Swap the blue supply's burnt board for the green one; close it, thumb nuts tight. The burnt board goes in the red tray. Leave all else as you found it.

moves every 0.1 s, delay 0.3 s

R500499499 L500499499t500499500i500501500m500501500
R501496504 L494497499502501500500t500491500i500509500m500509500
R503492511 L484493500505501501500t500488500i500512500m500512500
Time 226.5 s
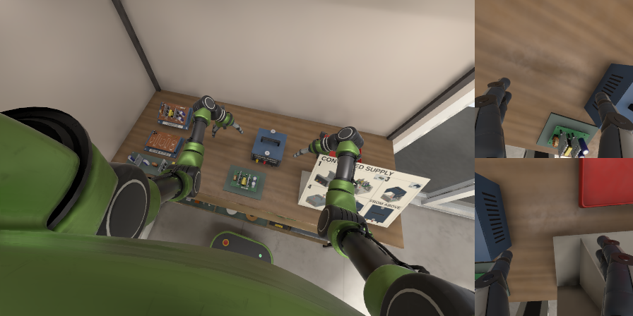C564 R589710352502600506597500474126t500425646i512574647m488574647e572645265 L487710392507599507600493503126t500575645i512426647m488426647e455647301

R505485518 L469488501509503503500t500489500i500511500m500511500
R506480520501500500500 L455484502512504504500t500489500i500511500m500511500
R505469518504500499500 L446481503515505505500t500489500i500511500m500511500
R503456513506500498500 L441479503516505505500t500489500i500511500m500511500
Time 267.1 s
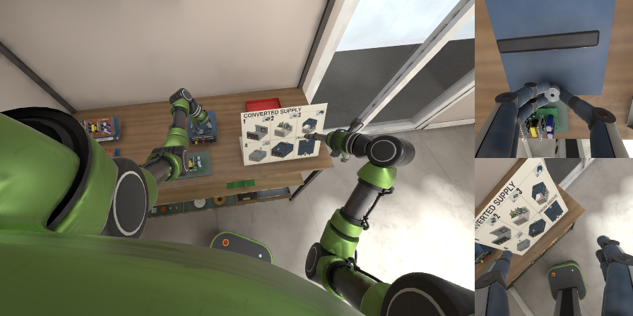C564 R578648333509591542585515450126t500425646i512574647m488574647e561655240 L452715398492600498598509516013t500516644i512485646m488486646e446642312

L498498501502425500500
L499497501503441500500
L499496501503464500500
L499495500
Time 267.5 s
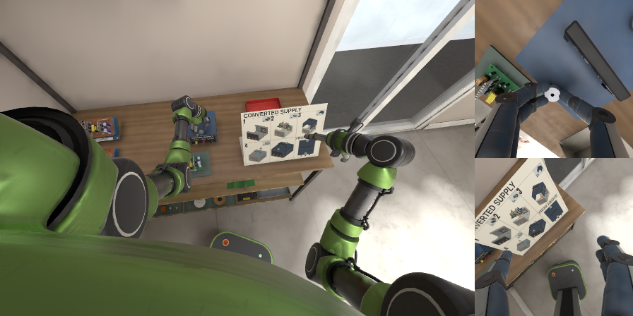C564 R578648333509591542585515450126t500425646i512574647m488574647e561655240 L452714398497600492551509586013t500516644i512485646m488486645e448647302

hold
Li500515493m500512495
hold
hold
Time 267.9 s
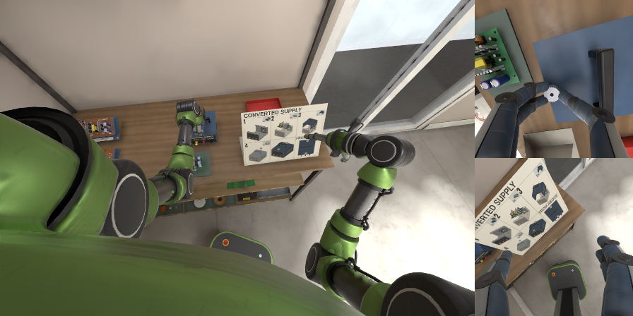C564 R578648333509591542585514450126t500425646i512574647m488574647e561655240 L452714399499600493522507597013t500515644i512484646m488485645e450648299

L500495499
L500492499
L500488499
L500485499
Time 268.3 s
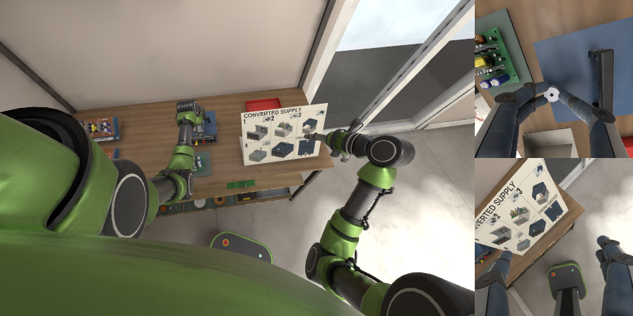C564 R578648333509591542585514450126t500425646i512574647m488574647e561655240 L452713399499600493522507597013t500515644i512484646m488485645e450649299

L502475498
L506469496500502500500
L519481488500510500500
L533502479500518500500
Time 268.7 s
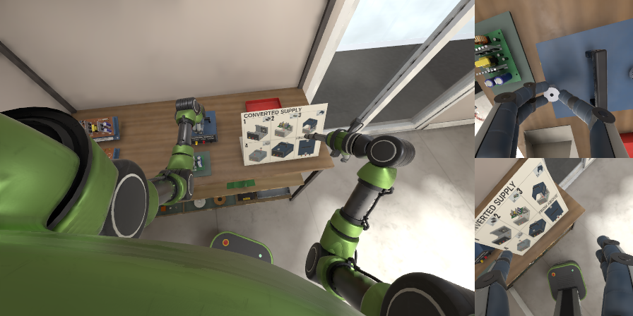C564 R578648333509591542585514450126t500425646i512574647m488574647e562655240 L452709399499600494522507597013t500515644i512484646m488485645e450649298

L543521472499524500500
L547530469500526500500
L549534469500526500500
L548536470500525500500
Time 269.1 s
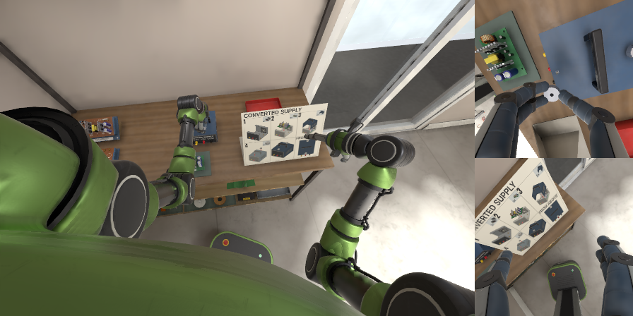C564 R578648333509591542585514450126t500425646i512574647m488574647e562655240 L460707394498600494537507593013t500515644i512484646m488485645e452650294

L541540473500522499500
L532543479500518499500
L520545486500511499500
L510542492
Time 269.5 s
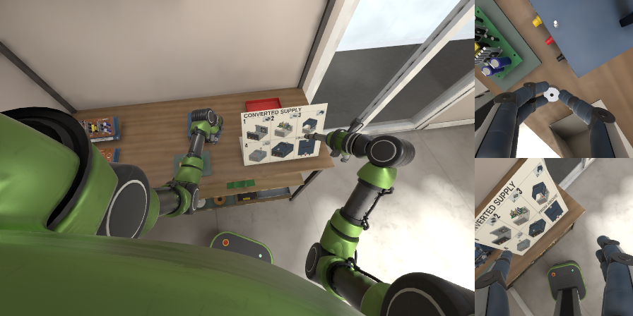C564 R578648333509591542585514450126t500425646i512574647m488574647e561655240 L474717385495600494559507580013t500515644i512484646m488485645e454652289

L504533496
L501524498
L500517499
L500512499
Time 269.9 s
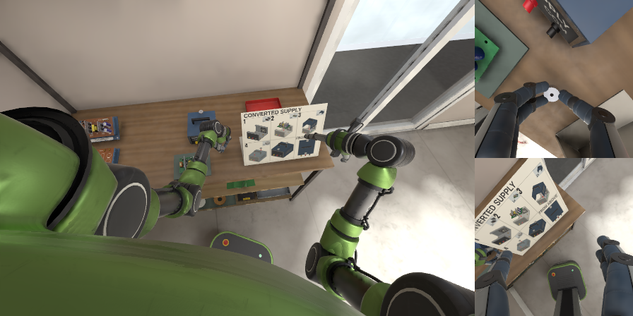C564 R578648333509591542585514450126t500425646i512574647m488574647e561655240 L481733381495600494569507572013t500515644i512484646m488485645e456652289

L500507499
L500503499
hold
hold
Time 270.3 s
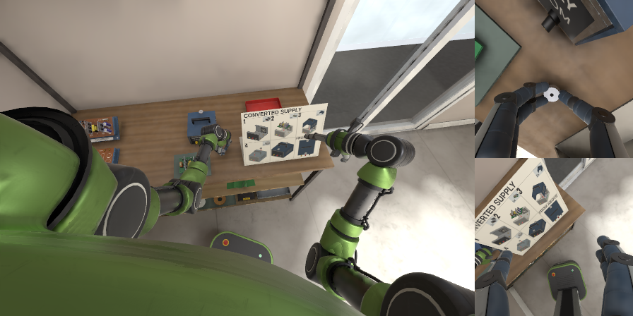C564 R578648333509591542585514450126t500425646i512574647m488574647e561655240 L481738381496600495569507572013t500515644i512484646m488485645e456651291

hold
L500499499500501500500t500491497i500508497m500507498
L500499499500502500500t500499500i500501500m500501500
Lt500502500i500499500m500498500
L499499499500502500500t500503500i500497500m500497500
Lt500503500i500496500m500496500
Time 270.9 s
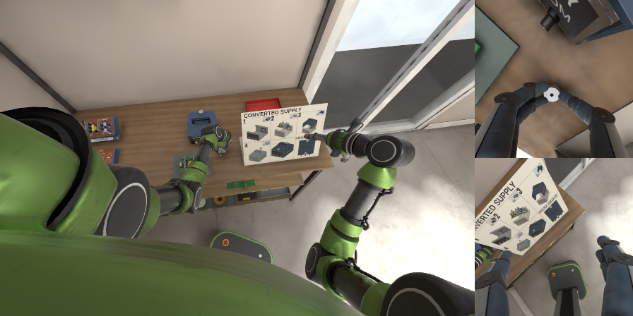C564 R578648333509591542585514450126t500425646i512574647m488574647e561655240 L481738381496600495569507572013t500515644i512484646m488485645e456651291

L500497499t500508500i500492500m500491500
L500493499t500509500i500492500m500491500
L500487499t500507501
L499476499t500504501m500497501
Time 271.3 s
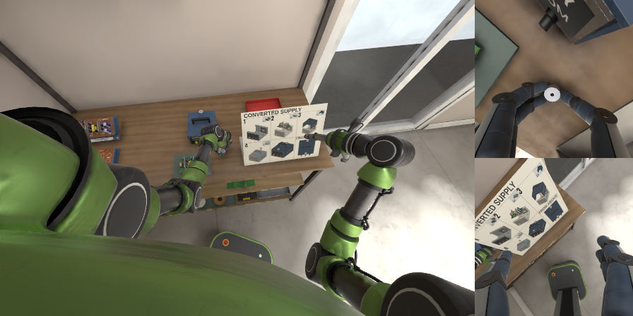C564 R578648333509591542585515450126t500425646i512574647m488574647e561655240 L481738381496600495571507570021t500519644i512481646m488481646e456651291

L495466499501501501500t500502501
L481461500503504501500i500499501
L465463501504506502500
L450469501506508503500
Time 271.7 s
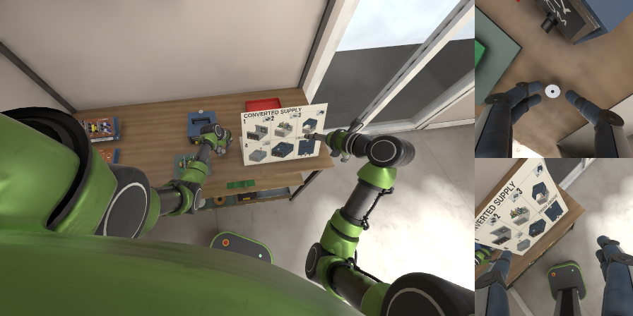C564 R578648333509591542585514450126t500425646i512574647m488574647e561655240 L481734381496600495571507570036t500527645i512474646m488474646e456652289

L442474502507509504500
L437478502508510505500
L436479503508511505500
L436479502508511505500
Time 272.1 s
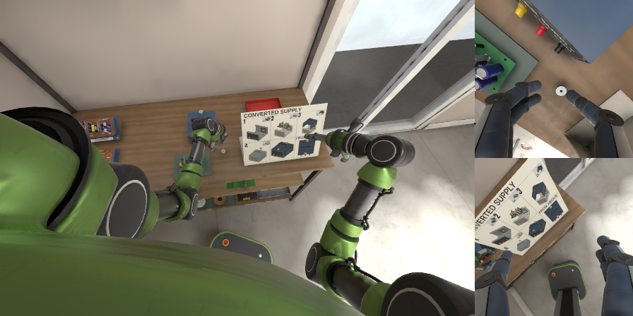C564 R578648333509591542585515450126t500425646i512574647m488574647e561655240 L471722382494600500574505567037t500528645i512473647m488473647e453653285

L436479502508511504500
L437479502508510504500
L436479502508510505500
L436479502508510505500
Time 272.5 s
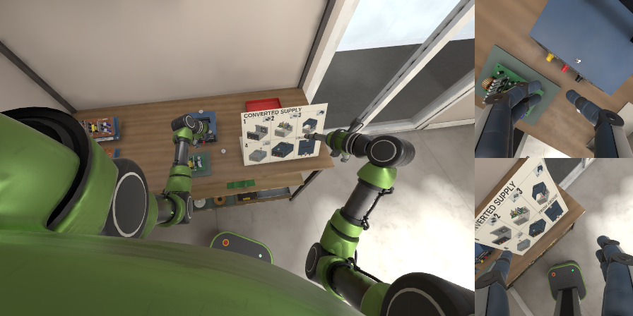C564 R578648333509591542585515450126t500425646i512574647m488574647e562655240 L448715383489599511583503556037t500528645i512473647m488473647e448654281

L436479502508511505500
L437479502508511504500
L438480502508510504500
L444481502507509504500
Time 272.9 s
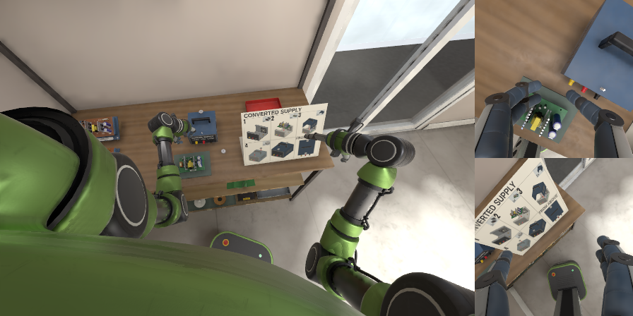C564 R578648333509591542585515450126t500425646i512574647m488574647e562655240 L427708385487597522588502547037t500528645i512473647m488473647e444654282

L451484501506508504500
L463487500504506503500
L475491499503504502500
L486494499
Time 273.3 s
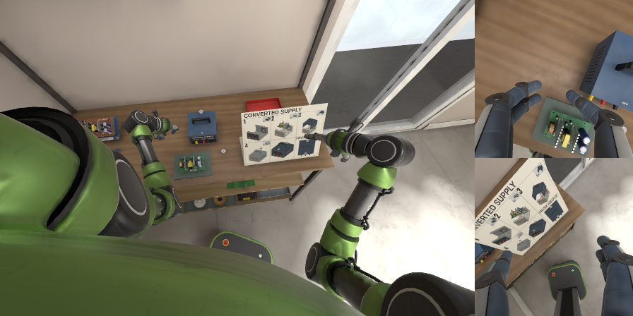C564 R578648333509591542585515450126t500425646i512574647m488574647e562655240 L408702386486594532593502536037t500528645i512473647m488473647e438652285

hold
hold
hold
hold
